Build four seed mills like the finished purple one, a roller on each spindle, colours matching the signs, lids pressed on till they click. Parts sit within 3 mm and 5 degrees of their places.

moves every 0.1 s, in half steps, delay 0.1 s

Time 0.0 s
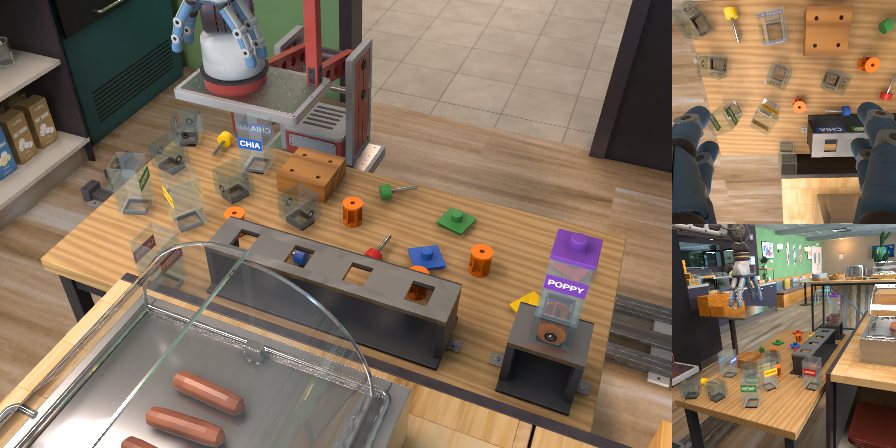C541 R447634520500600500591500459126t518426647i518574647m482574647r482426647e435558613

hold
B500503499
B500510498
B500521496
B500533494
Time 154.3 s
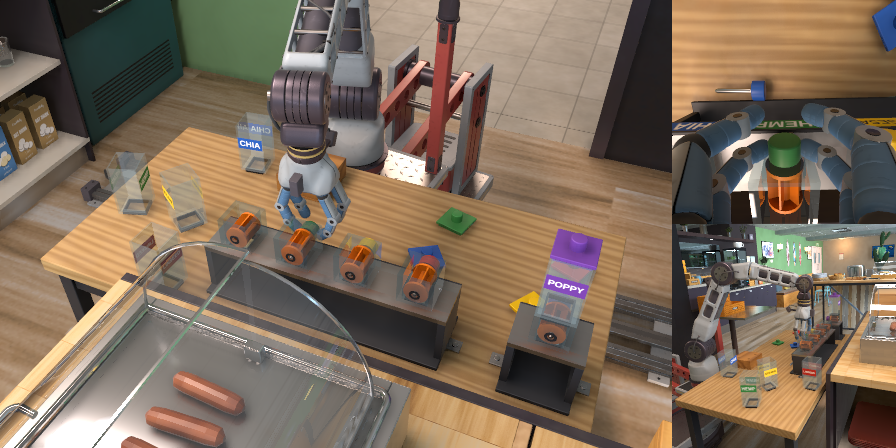C541 R488687464504600508591500459036t518474647i518525647m482521646r482479646e499608552

Ri500509500m500494495r500507494
Ri500505500m500496497r500505497
Rm500498499r500502499
Rm500501500r500500501
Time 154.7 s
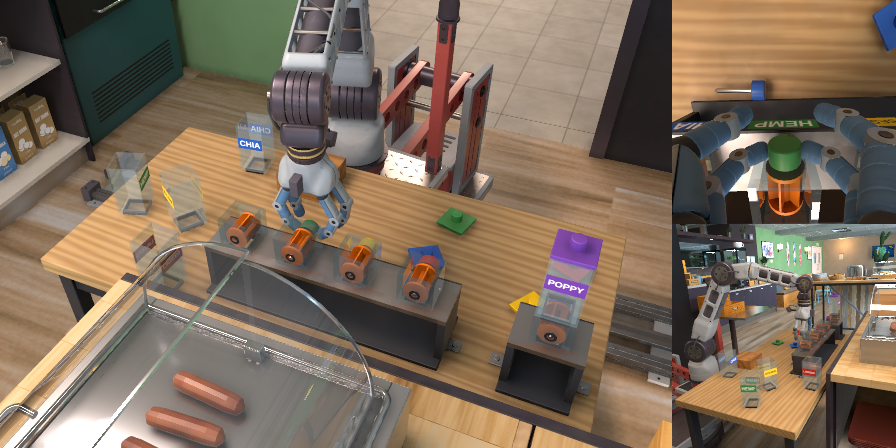C541 R488687464504600508591500459054t518465647i518535647m482522643r482479642e499608552

Rm500503501r500497501
Rm500505502r500495502
Rm500507503r500493502
Rm500509503r500490503
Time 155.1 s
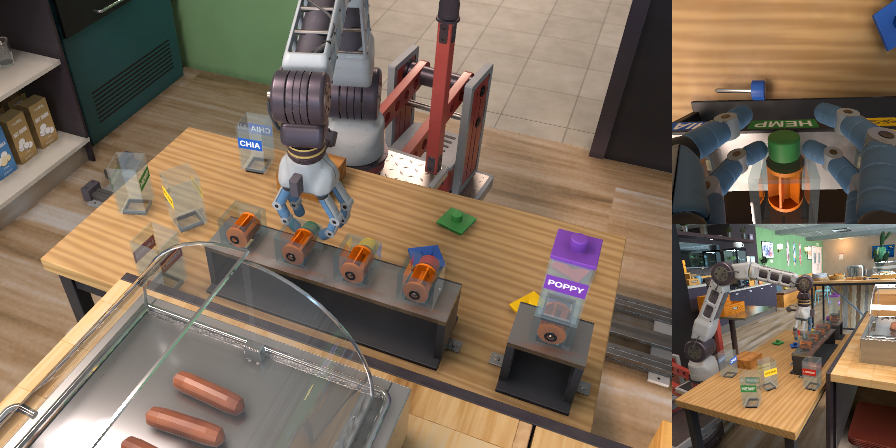C541 R488687464504600508591500459055t518465647i518535647m482526644r482475644e499608552

Rm500508502r500491502
hold
hold
hold
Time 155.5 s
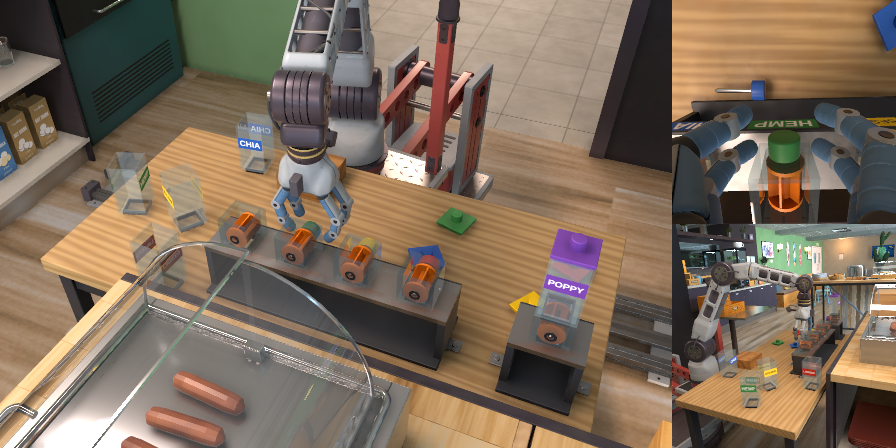C541 R488687464504600508591500459055t518465647i518535647m482534647r482465646e499608552

R510484521
R518470541
R523460553
R516470548500504500500t500502500i500498500m500498500r500502500
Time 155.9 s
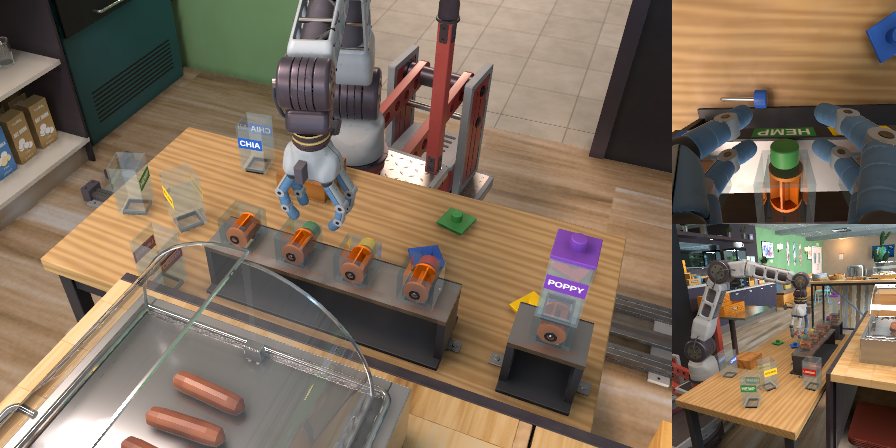C541 R490683469504600508591500459055t518465647i518535647m482535647r482465646e500606556

R502486540497514503500t500501500
R485506525494524506500t500508499i500488498m500488498r500511498
R479516515491530506500t500501500i500499500m500499500r500501500
R480516511489534505500t500503500i500498500m500498500r500502500
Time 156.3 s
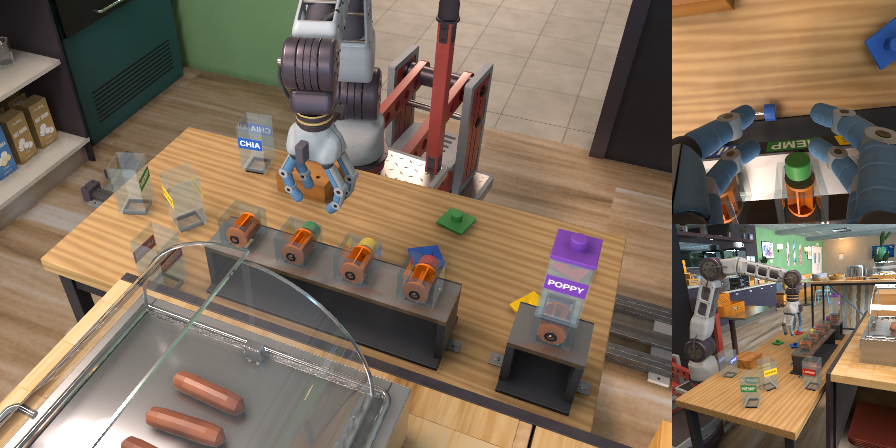C541 R489681476502600504586500449044t518469646i518529646m482529646r482471646e502602565

R483514508489538505500t500504501i500498501m500497501r500503501
R483514508489538505500
R483514508490538504500t500505500i500496500m500495500r500504500
R483514508487538504500t500506500i500495500m500495500r500505500
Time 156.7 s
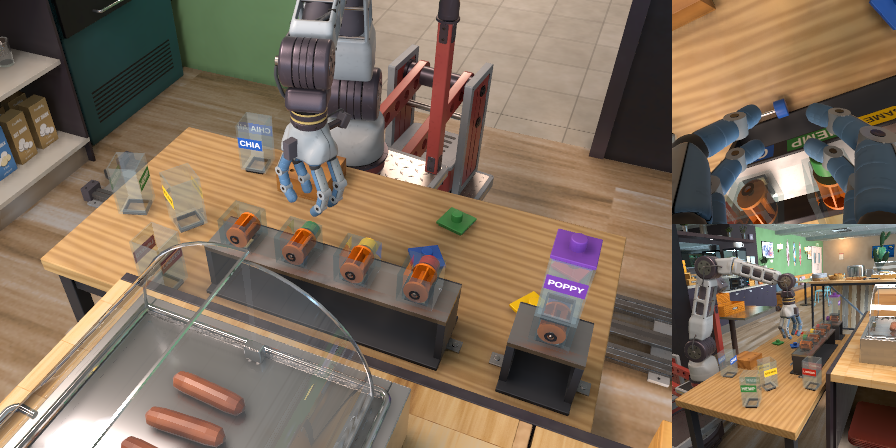C541 R486684478499600496570498429038t518473647i518527647m482526647r482473647e502600571

R484514507486538503500t500506500i500495500m500495500r500505500
R486514508486536503500i500495500m500496500r500505500
R484514510487536501500t500504499i500495499m500495499r500505499
R483514508486536500500t500510497i500486496m500486496r500514496
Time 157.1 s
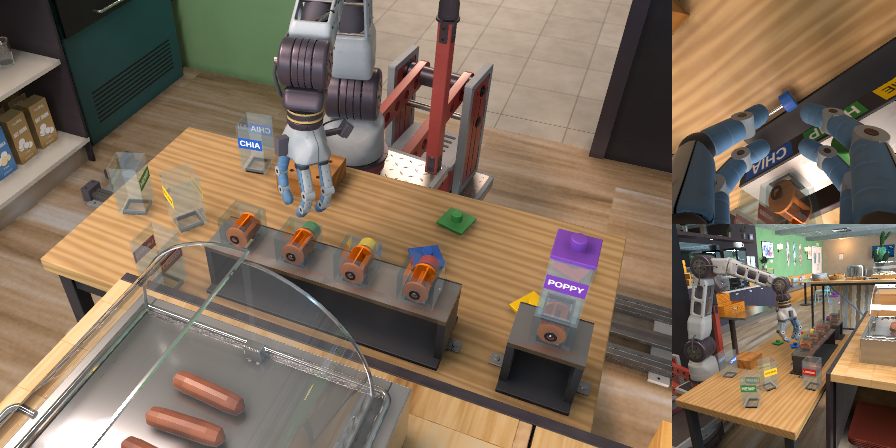C541 R482687479494599487547491412026t518480647i518521646m482520646r482479646e502598577

R483516508486538500500t500500499i500499500m500499500r500501500
R484514507486538500500t500497501m500503501
R486514508484536498500r500494502
R486514508484536498500
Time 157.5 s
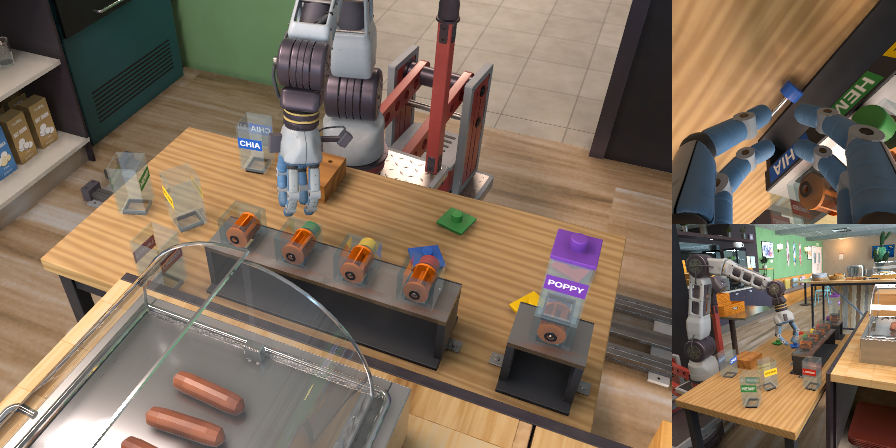C541 R479690480491598480525483405022t518481646i518518646m482518646r482482646e503598580

R486516508485536496500
R484518507485536496500
R486518505485536496500
R489518505483536494500
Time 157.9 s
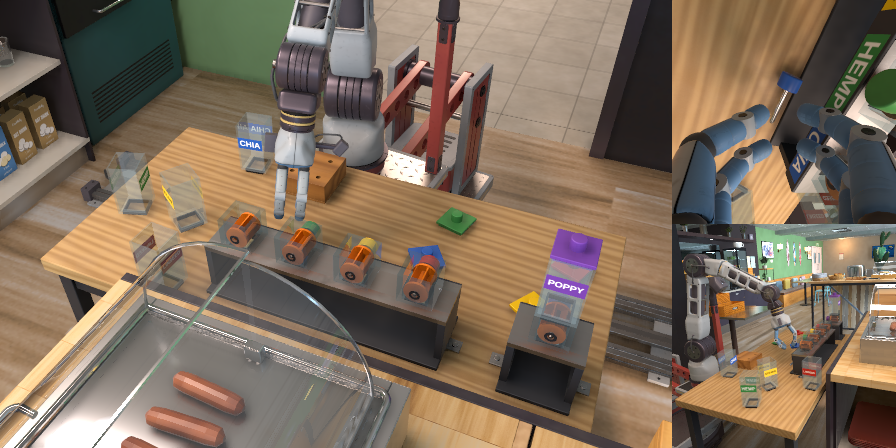C541 R476693482487595473500472404024t518480647i518520646m482520646r482480646e503597584

R493520504483534494500
R493524504483534494500
R497530503482534493500
R497534503482532493500
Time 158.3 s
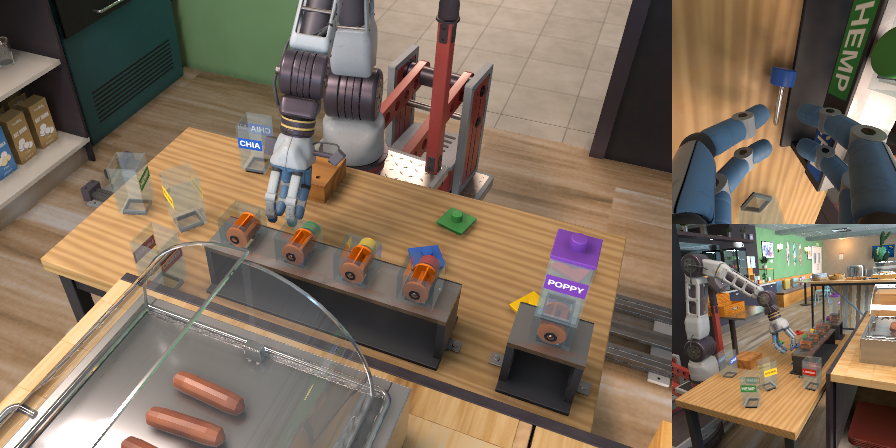C541 R474698482484592465475462411024t518480647i518520646m482520646r482480646e504597586

R499538499487522496500
R497538494494512497500
R497526494
R499508499499502499500
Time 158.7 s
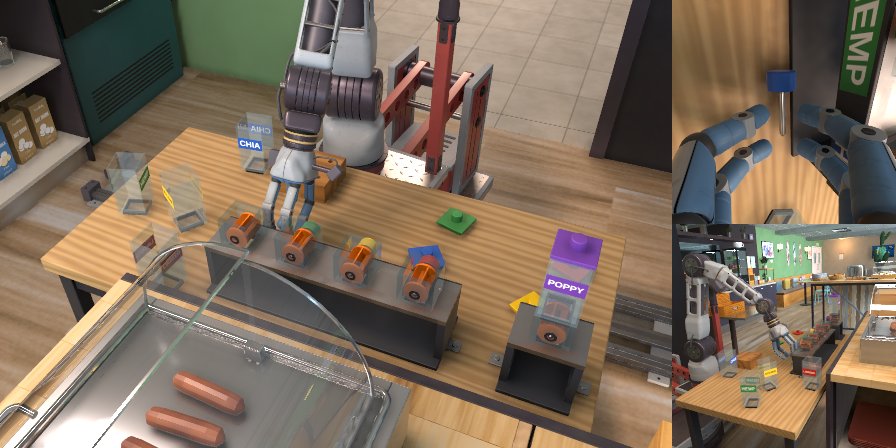C541 R473705482482590461462457418024t518480647i518520646m482520646r482480646e503597585

hold
hold
R500500500
R499506499t500502500i500498500m500498500r500502500
R497514494500502500500t500506498i500493498m500493498r500507498
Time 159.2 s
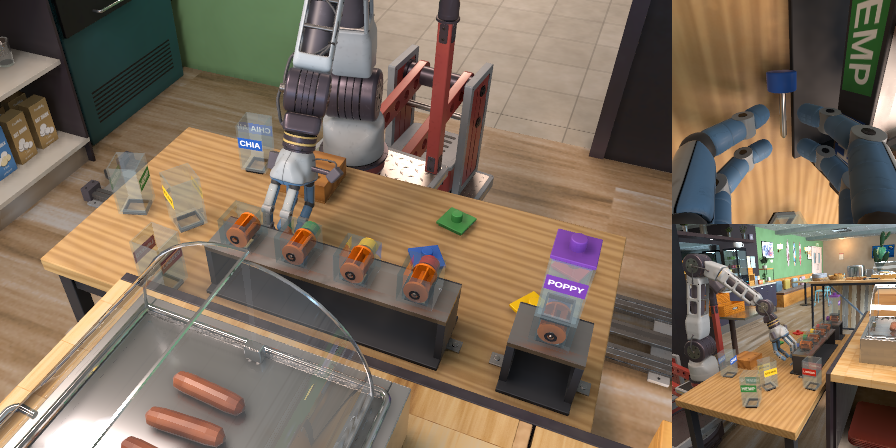C541 R473705482482590460461456419024t518480647i518520646m482520646r482480646e503597584

R494522491t500502500i500498500m500498500r500502500
R496526490t500504498i500494498m500494498r500506498
R496526490t500499501i500502501m500501501r500499501
R496522490t500502500i500498500m500497500r500503500
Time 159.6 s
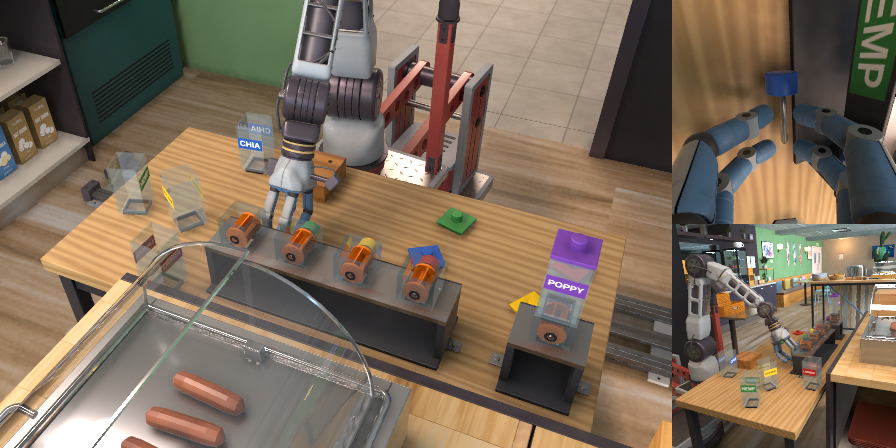C541 R473709480481590461461456419016t518484646i518516645m482516646r482484646e502598581

R494518491t500506498i500492497m500492497r500508497
R496512493t500500501i500500501m500500501r500500501
R499508496t500498501m500503501r500497501
hold
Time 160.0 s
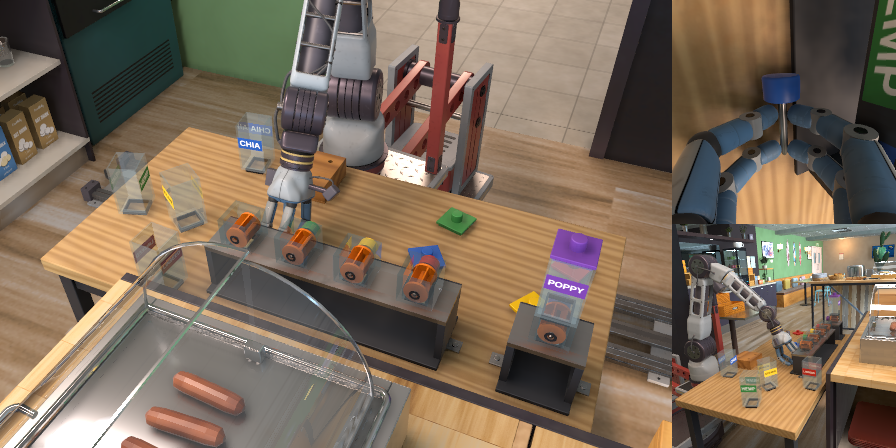C541 R472713478481590460461456419008t518488645i518511644m482510644r482489644e501599577

Rm500503501r500497501
Ri500501500
Rt500503500i500497500m500497500r500503500
Rt500505500i500495500m500495500r500505500
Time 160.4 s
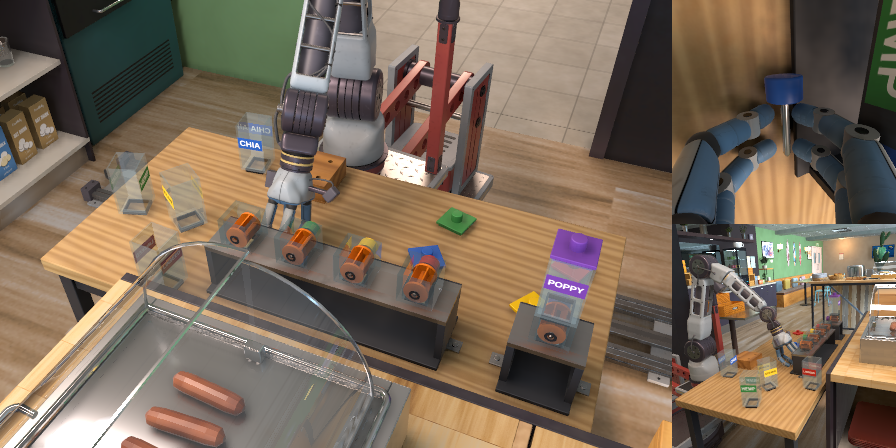C541 R472713478481590460461456419015t518484646i518515647m482516647r482484646e501599576

hold
Rt500503499i500496499m500496499r500504499
Rt500511495i500484493m500484493r500516493
Rt500518491i500474486m500474486r500526486
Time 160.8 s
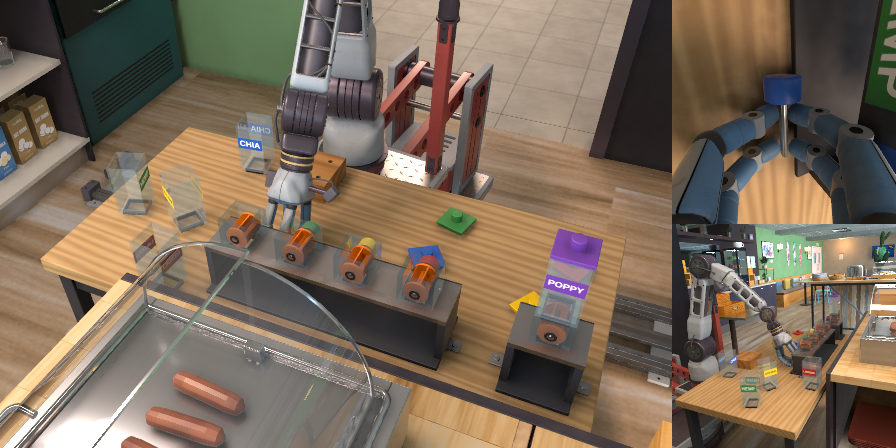C541 R472713478481590460461456419007t518489646i518511647m482511647r482489646e501599576

Rt500518490i500474485m500474485r500526485
Rt500517491i500476486m500475486r500524486
Rt500515493i500477488m500477488r500523488
Ri500478488r500522488
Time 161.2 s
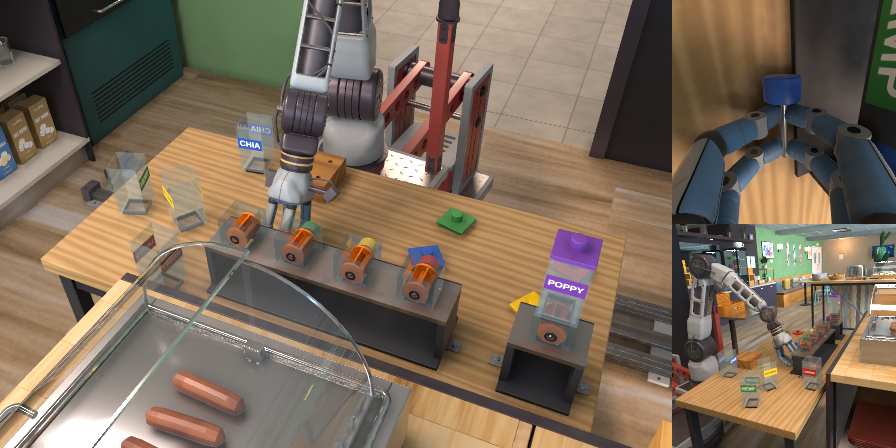C541 R472713478481590460461456419002t518491645i518508645m482509645r482491645e501599576

Rm500478488
Ri500479489r500522489
Rt500514493m500479489r500521489
hold
Rt500513494i500481490m500480490r500520490
R499498501r500519490
R503484509501500501500m500481490
R505472517503496503500
R507476518508484503500
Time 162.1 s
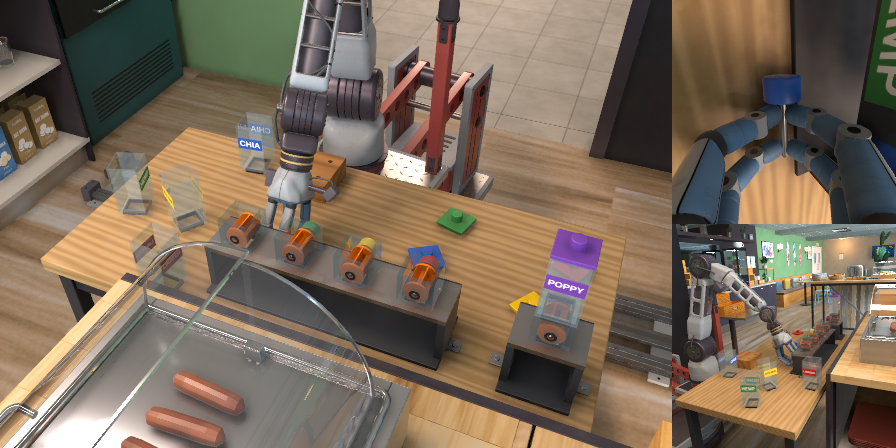C541 R472711479481590461461457419002t518491646i518508645m482509645r482491645e502598579

R503492517515474504500i500482491m500482491r500518491
R500500511518468507500
R498502510518466507500
R498502510518466505500
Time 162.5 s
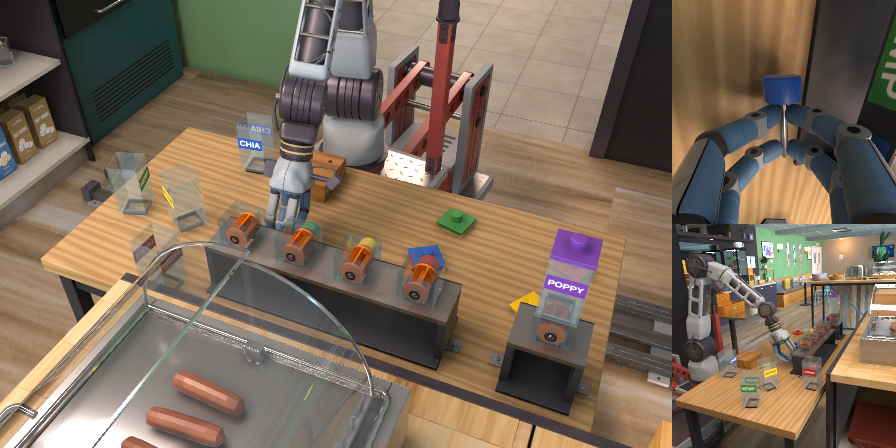C541 R473709482484593466475463411002t518491646i518508645m482509645r482491645e502598580

R498502510518466505500t500512494
R498500510518464505500i500483491
R498502510517464503500
R500500508516464502500
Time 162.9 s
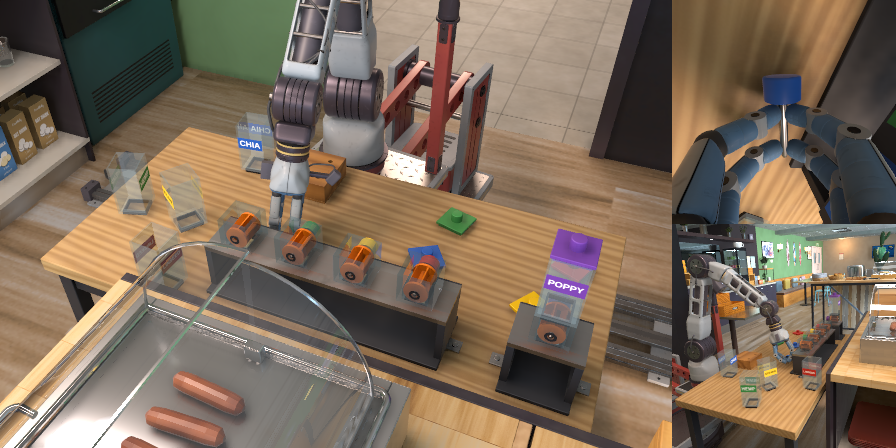C541 R473710485488596474500474403002t518491646i518508645m482509645r482491645e501598578

R501502510516464502500
R501502510516464502500
R498502510517464500500
R498502510516464499500
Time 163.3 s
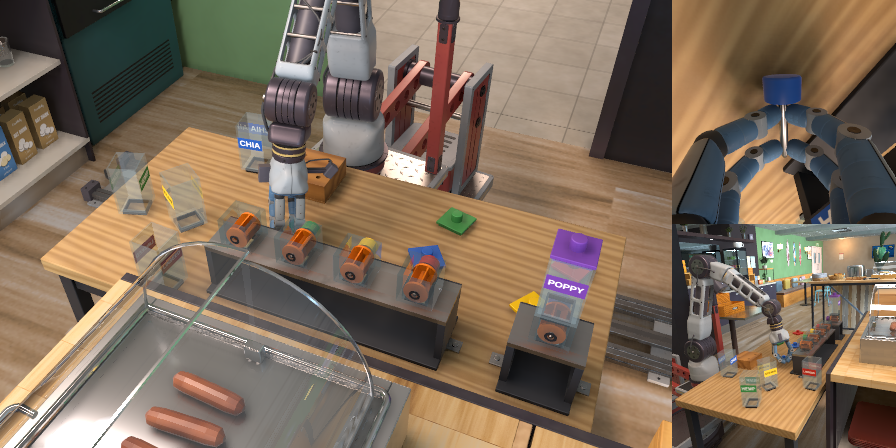C541 R473710487492598482525485404002t518491646i518508645m482509645r482491645e500599576

R498500510516464499500
R500500511514464497500
R498502510514464497500
R498502510513464496500
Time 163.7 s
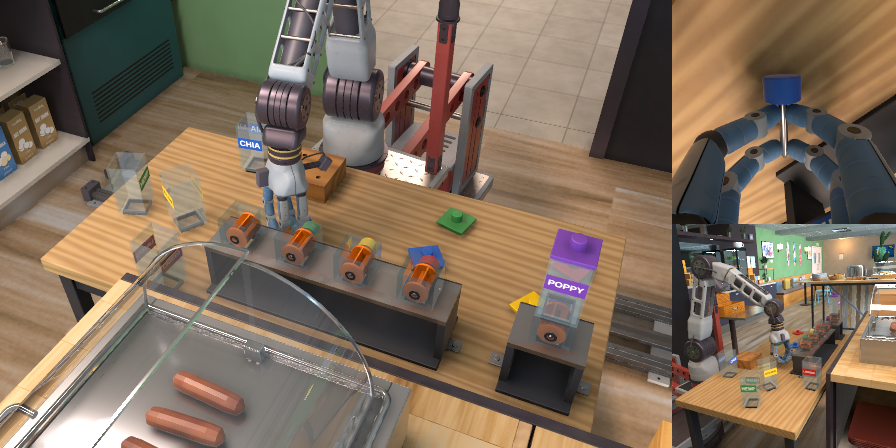C541 R473710489496600491548494413002t518491646i518508645m482509645r482491645e499600573

R500504511513464496500
R500510511509474497500
R500516508506484497500
hold
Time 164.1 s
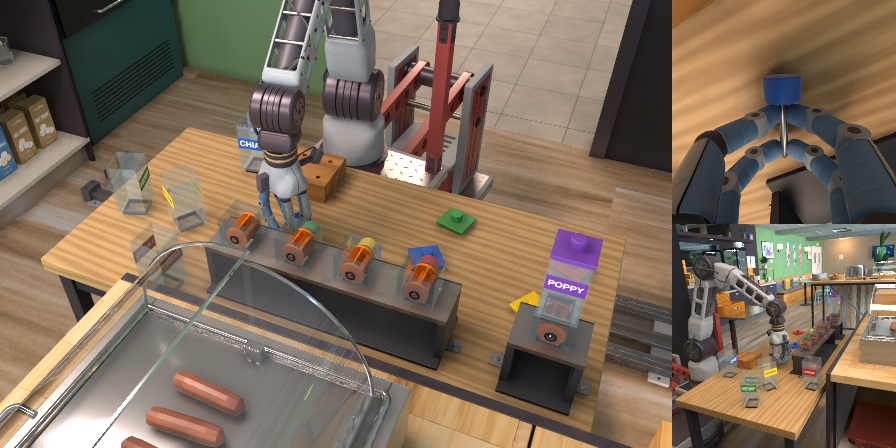C541 R473711492500600499567499426002t518491646i518508645m482509645r482491645e497600570

hold
R500500500500500500500
hold
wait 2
Rt500507497i500491496m500490496r500509496
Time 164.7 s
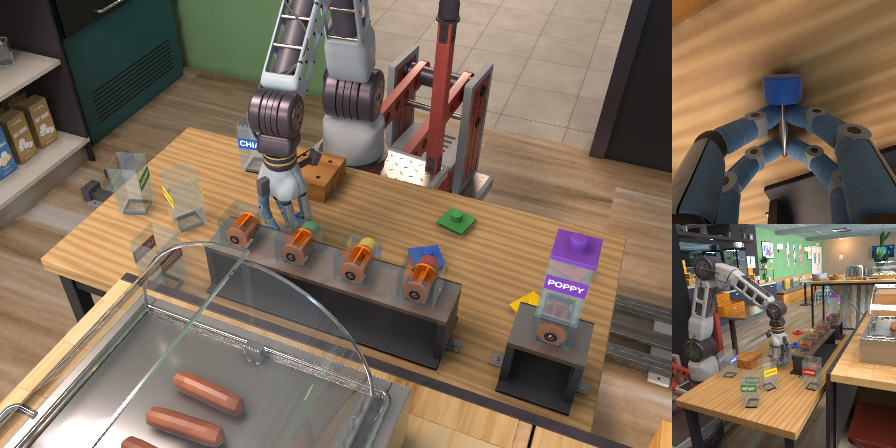C541 R473713492501600500569500428002t518491646i518509645m482509645r482491645e497601569

Rt500500499i500499500m500499500r500501500
Rt500499500i500501500m500501500r500499500
hold
Rt500499500i500501499m500501499r500500499
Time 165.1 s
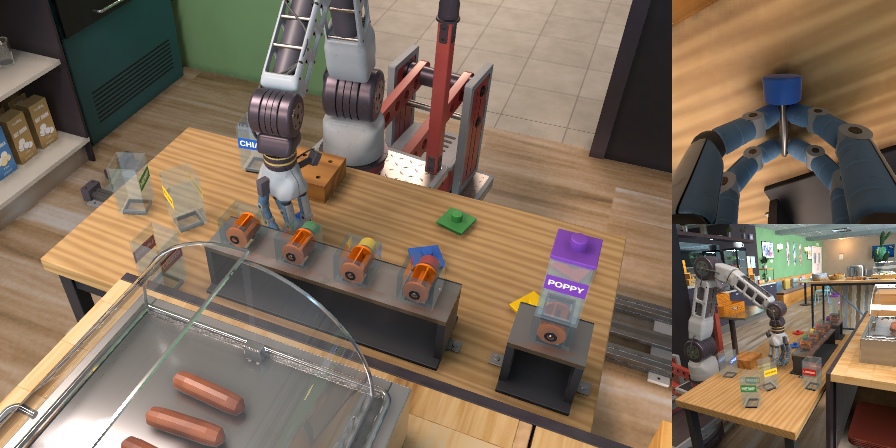C541 R473713492501600500569500428005t518489646i518510646m482511646r482489646e497601569

Rr500499500
Rt500495500i500505500m500505500r500495500
Rt500491500i500509500m500509500r500491500
Ri500509501m500508501
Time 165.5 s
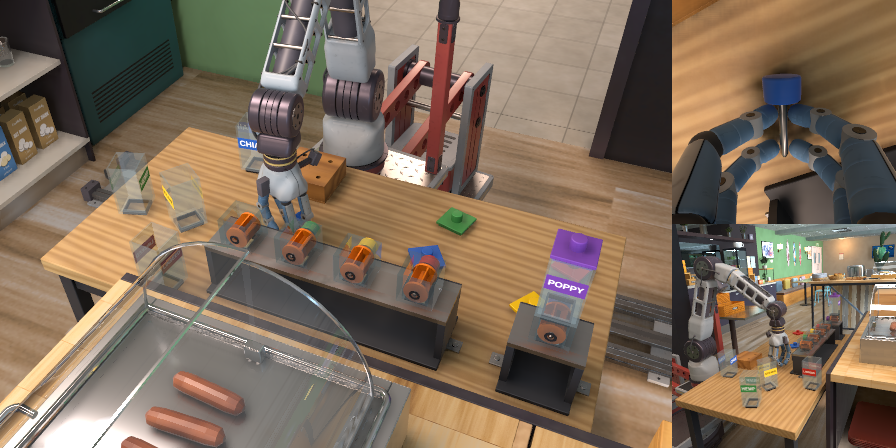C541 R473713492501600500569500428011t518486646i518513645m482513646r482486646e497601569

Rt500495501m500506501r500495501
hold
Rr500499501
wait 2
R500480500
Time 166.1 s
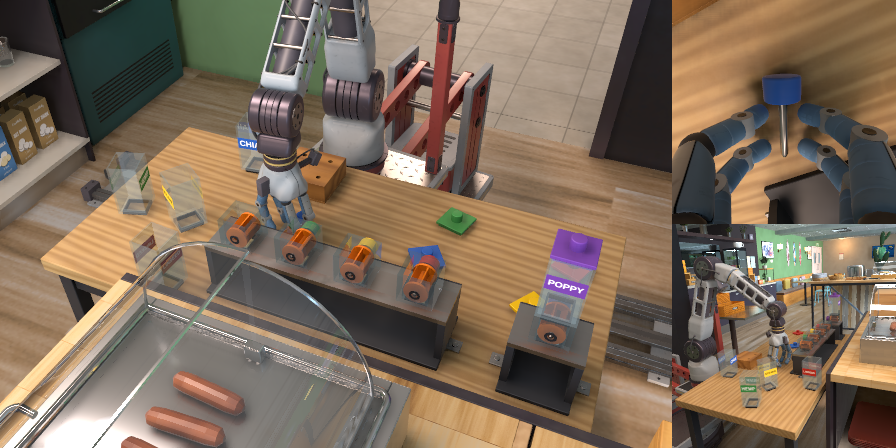C541 R473713492501600500569500428026t518479647i518520646m482521647r482479647e497601569

R501462501t500499500i500502500m500502500r500498500
R508458509t500496500i500505500m500504500r500496500
R518470519t500499500i500502500m500501500r500499500
R532474533499500501500t500496500i500504500m500504500r500496500
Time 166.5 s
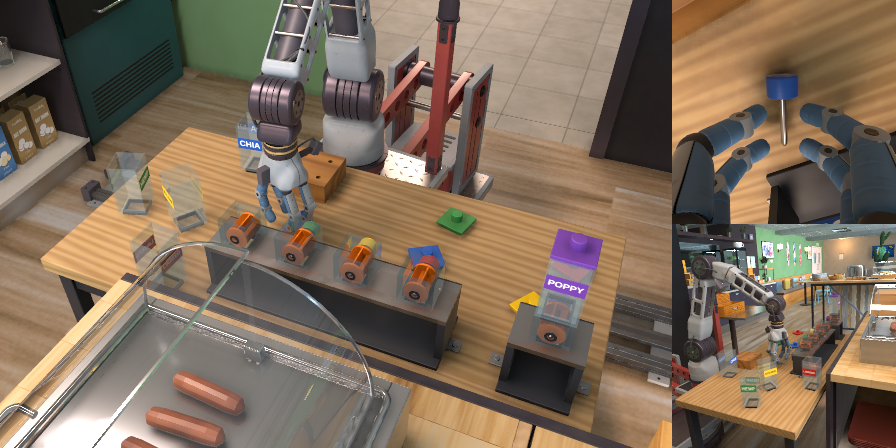C541 R474707493501600500569499428031t518477647i518523646m482523647r482477647e498600573

R543476542t500494500i500506500m500506500r500494500
R546478542499498501500t500493500i500507500m500507500r500493500
R538486536
R522500523
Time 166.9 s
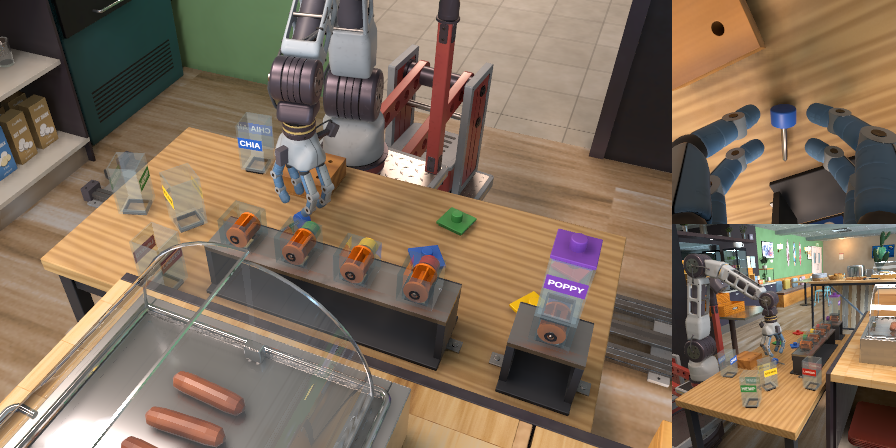C541 R482702501500600499570499428043t518471647i518529646m482529647r482471647e502597583

R508514509
R503516500500500500500
hold
hold
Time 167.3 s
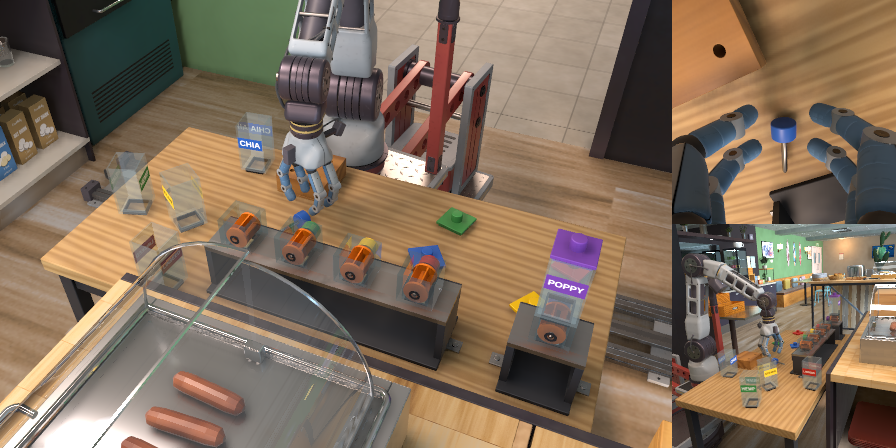C541 R484704503499600499570499428045t518470647i518531646m482530647r482470647e503597586

hold
R497518500t500501500i500499500m500499500r500501500
R496534499499500501500t500502500m500498500r500502500
R497544497t500503499i500497500m500496499r500504499
R500538497t500509498i500488498m500488497r500513497
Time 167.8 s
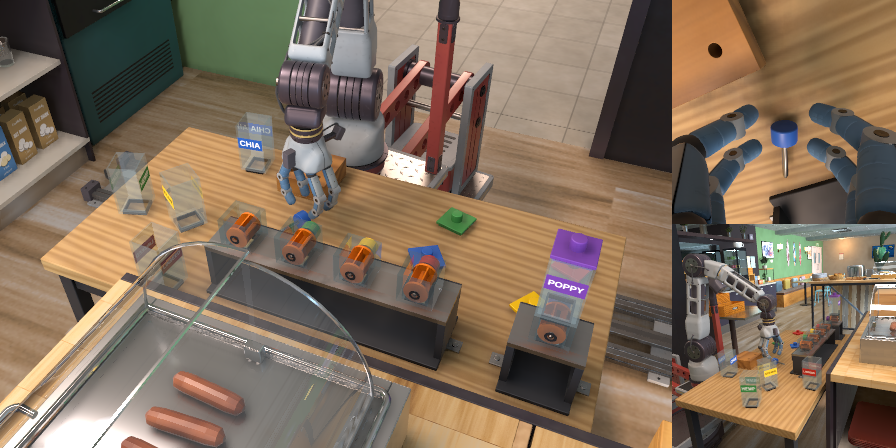C541 R483707503499600499570500428044t518470647i518530646m482530647r482470647e503597584

R500530500t500503500i500498500m500498500r500503500
R500518500t500504501i500497501m500497501r500503501
Rt500503501i500497501m500503501r500498501
Rt500505500
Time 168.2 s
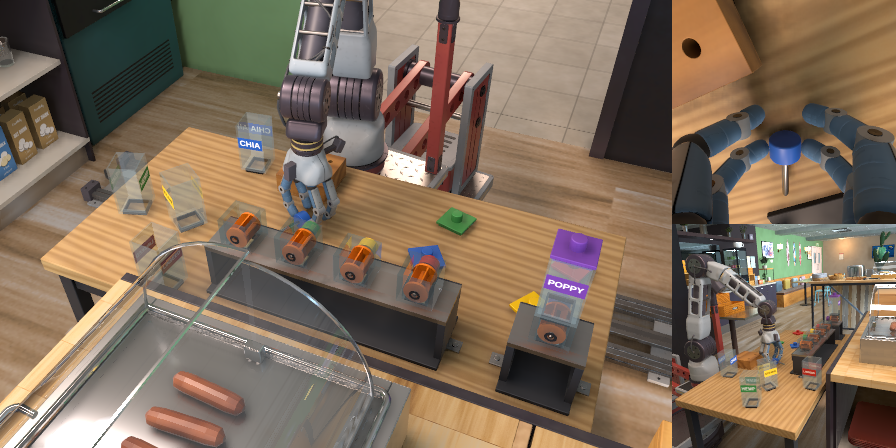C541 R483713503499600498570500428033t518476646i518525646m482524646r482477646e502598581

Rt500502500m500499500r500502500
Rt500511496i500484494m500482495r500518494
Rt500501500i500499500m500500501r500501500
Rt500502499i500497499m500496499r500505499
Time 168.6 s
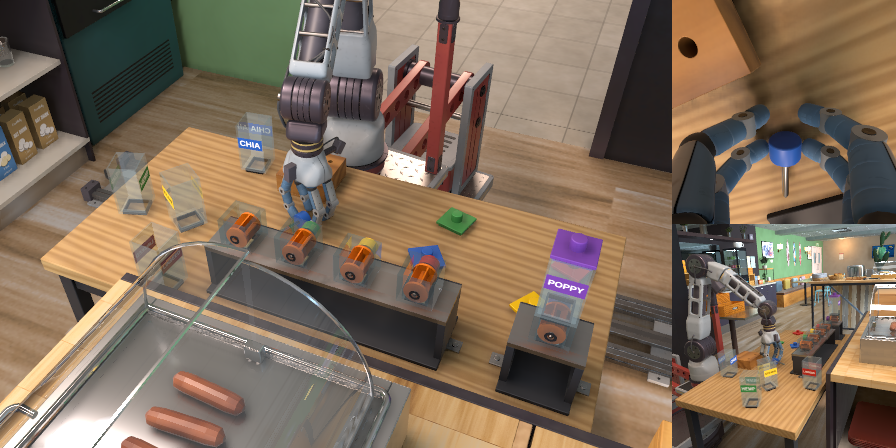C541 R483714503499600498570499428020t518482646i518518646m482523646r482479646e502598580

Rt500507497i500489496m500483494r500517494
Rt500516493i500478490m500473489r500527489
R500496500t500511496i500484493m500477491r500523491
R500490500t500489505i500514506m500497501r500501501
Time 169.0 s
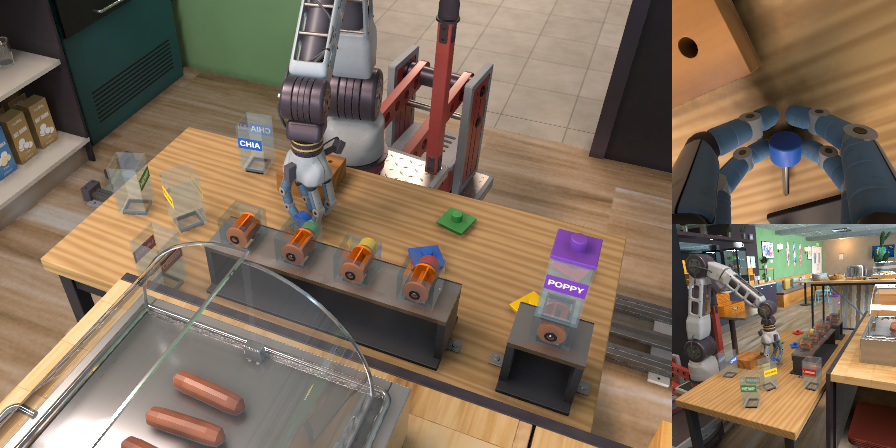C541 R483714503499600498570499428000t518492642i518505641m482522646r482480646e502598580

R500484500i500515506m500496501
R500480500
R500478500m500494500
R500480500t500499500m500494499r500505499
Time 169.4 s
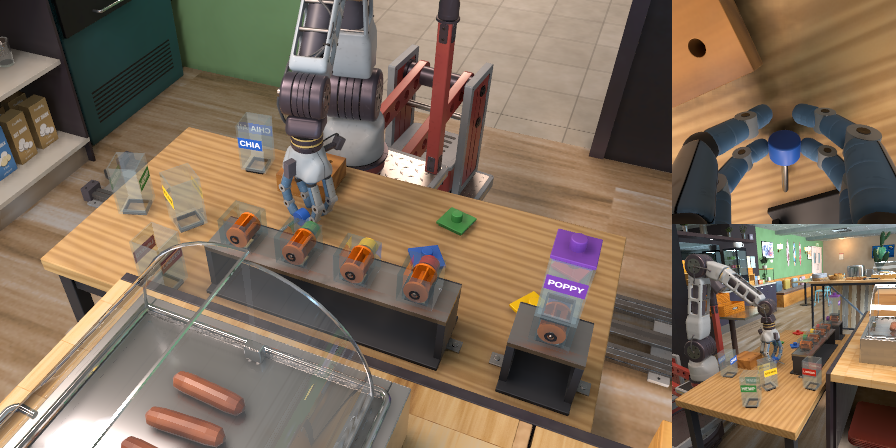C541 R483711503499600498570499428020t518482647i518517646m482522648r482478648e503597582

R500488500m500494498
Rm500493498r500506498
Rm500493498r500507498
Rm500493498
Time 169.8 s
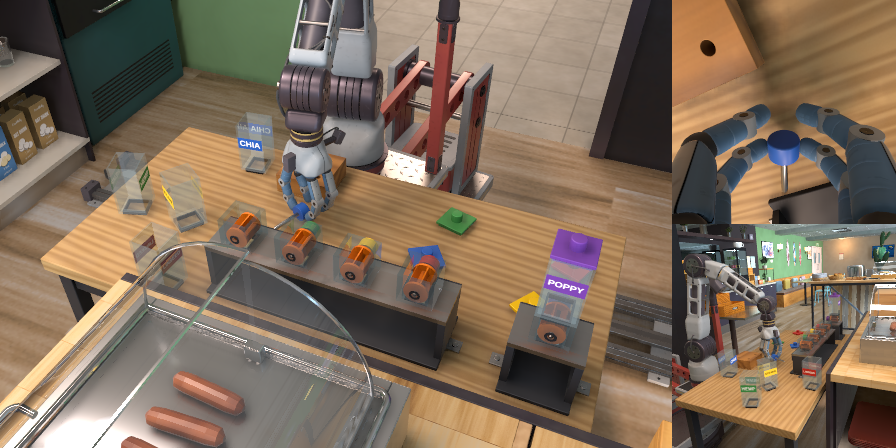C541 R483708503499600498570499428022t518481647i518519646m482521648r482477648e503597584

Rr500508497
R496490499500498500500m500492497r500509497
R490472493500494500500
R483452488500486500500r500509497
